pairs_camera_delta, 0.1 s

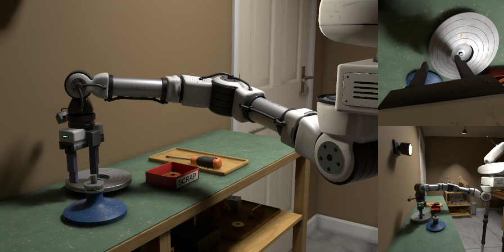R -260 119 1142, 1 98 21, 48 -18 86, 64. Base. Camera 405, -1 -98 -21

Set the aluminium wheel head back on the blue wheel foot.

position x=+0 y=+6 z=+1
